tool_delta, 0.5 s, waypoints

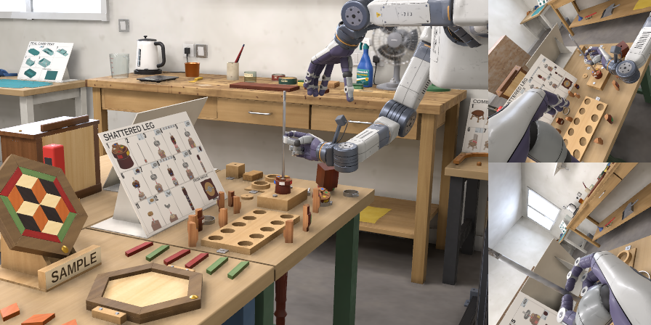R 114 402 2011, -99 -9 14, 14 4 99, 1, tips 19 34 106, 22 55 108, 7 45 63, -10 43 56, -22 42 51. L 217 217 1631, 0 100 0, 51 0 -86, 96, tips 15 12 123, 21 -106 124, 4 -106 125, -12 -107 122, -28 -104 102. Base. Camera 587, 0 23 97, 100 0 0

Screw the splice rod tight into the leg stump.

R501499501500499500516t498490500i496514500m500498510r500499506l501497508 L499500501500500499500 B500500500
